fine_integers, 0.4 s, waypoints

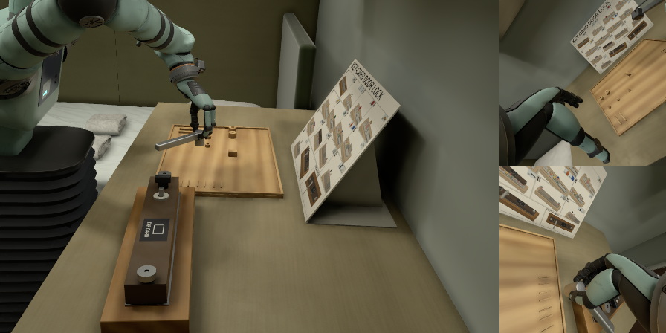R 497 -236 958, -6 -2 -100, 59 -81 -2, 14, tips 13 24 104, 21 50 105, 4 51 106. L 384 132 1084, 0 0 -100, -100 0 0, 81, tips 13 10 103, 18 -89 104, 3 -90 105. Base. Camera 474 -1218 1327, 13 90 -41, 99 -12 5
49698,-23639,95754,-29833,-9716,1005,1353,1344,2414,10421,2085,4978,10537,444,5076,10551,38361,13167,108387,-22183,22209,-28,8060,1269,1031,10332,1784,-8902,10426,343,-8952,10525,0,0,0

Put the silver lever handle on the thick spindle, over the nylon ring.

44639,-36871,98101,-31650,-2299,1760,0,1582,4398,9723,1850,3983,10159,438,4097,10106,38352,13156,108395,-22182,22202,-9,8060,1267,1030,10332,1784,-8902,10427,343,-8952,10525,-1,12,4
